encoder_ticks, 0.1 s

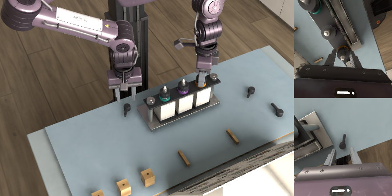R joints 100 53 -125 128 -64 -12 -1, 334 -207 926, 0 0 -100, -33 -95 0, 41. L joints 119 9 -130 107 -49 18 -121, 429 34 997, 0 0 -100, -82 58 0, 41. Torso joints 812. Base. Camera 1178 -545 1933, -60 30 -74, 45 89 -1
3185,2653,621,3505,1319,1913,2040,41,3404,2156,572,3261,1486,2255,667,41,812,0,0,2048

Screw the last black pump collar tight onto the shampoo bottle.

3185,2654,620,3505,1319,1913,2039,41,3404,2153,571,3259,1486,2257,663,46,812,0,0,2048
